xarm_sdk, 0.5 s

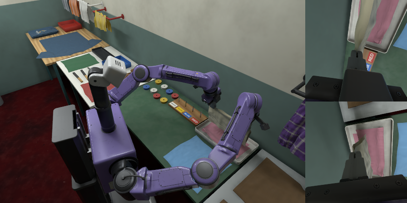R 678 -184 190, 35 10 -93, -90 -25 -36, 2. L 622 16 189, 35 10 -93, -90 -25 -37, 2. Base. Camera 47 -633 887, 25 73 -63, 94 -35 -3
right.set_servo_cartesian([678.4, -184.2, 189.9, -158.6, 0.1, -74.4])
right.set_gripper_position(18)
left.set_servo_cartesian([621.8, 16.4, 189.3, -158.4, 0.2, -74.1])
left.set_gripper_position(18)
base.move(0.0, 0.0, 0.0)

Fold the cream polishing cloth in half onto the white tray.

right.set_servo_cartesian([740.8, -175.5, 165.5, -152.1, -0.4, -74.4])
right.set_gripper_position(16)
left.set_servo_cartesian([683.8, 24.8, 164.3, -152.3, 0.1, -74.2])
left.set_gripper_position(11)
